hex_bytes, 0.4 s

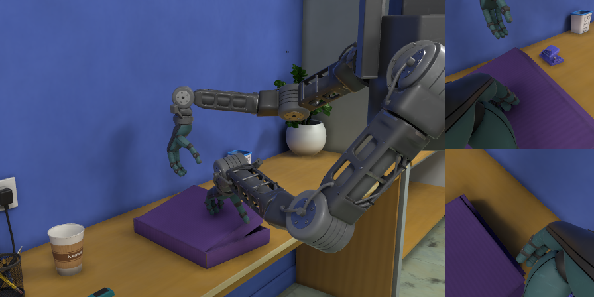R -110 449 1591, 51 79 -35, -71 61 35, 67, tips 15 8 126, 21 88 126, 4 91 125, -12 91 121. L 24 524 1367, 30 91 28, 63 3 -78, 96, tips 15 12 123, 21 -106 124, 4 -107 125, -13 -107 121. Base. Camera 1374, 0 24 97, 100 1 0

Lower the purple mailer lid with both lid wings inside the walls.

7FA7458B169171A5417118088937FA7FF79C7FC8017D57F98007E7800800800800800800800000800800800800800800800800800800800800800800800
